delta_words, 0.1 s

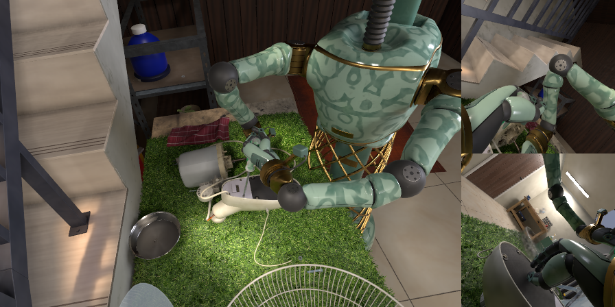R 65 638 508, 6 86 -50, 41 -48 -78, 7, tips 13 30 104, 18 50 105, 4 50 105. L 32 453 514, 27 12 95, 96 6 -28, 0, tips 30 -57 88, 16 -32 55, 4 -32 52. Camera 740, -7 71 71, 100 10 0

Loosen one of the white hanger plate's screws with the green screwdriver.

R left 2 down 6 near 1 tipaway 0 open 21t498478503i500499500m500500500 L right 4 down 2 near 2 cw 5t498495497i500498494m500498495
